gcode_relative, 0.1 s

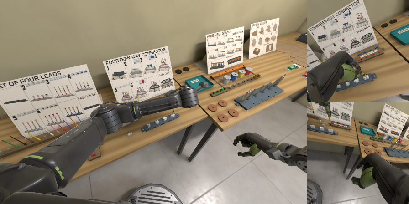R 346 -353 871, -3 29 -96, 99 12 0, 17, tips 15 24 124, 15 69 126, 6 43 74, -10 40 66, -21 39 60. L 533 -64 924, 16 -16 -97, -78 -62 -3, 0, tips 15 -39 125, 16 -55 126, 6 -44 70, -10 -41 62, -22 -40 56. Base. Head 6 49. Camera 100 5 1426, 66 7 -75, 10 -99 0

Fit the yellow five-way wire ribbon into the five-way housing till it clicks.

T1 G91 G1 X0.0 Y0.0 Z0.0 A0.0 B0.0 C0.0 S16.8
T2 G91 G1 X0.0 Y0.0 Z0.0 A0.0 B0.0 C0.0 S6.9
T2 M100 (thumb) -0.1 2.0 0.0
T2 M100 (index) -0.4 -1.5 0.2
T2 M100 (middle) 0.0 0.0 1.4
T2 M100 (ring) 0.0 0.0 1.0
